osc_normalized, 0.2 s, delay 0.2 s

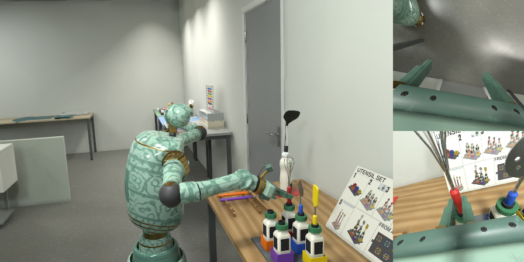R 526 -517 993, 91 0 -41, 0 -100 0, 15. L 196 676 965, 0 0 -100, 0 100 0, 110. Base. Camera -64 -1811 1502, 17 97 -16, 98 -18 -5

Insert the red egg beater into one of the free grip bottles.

[0.000, 0.000, 0.000, 0.000, 0.000, 0.000, 1.00, 0.000, 0.000, 0.000, 0.000, 0.000, 0.000, -1.00, 0.000, 0.000, 0.000]
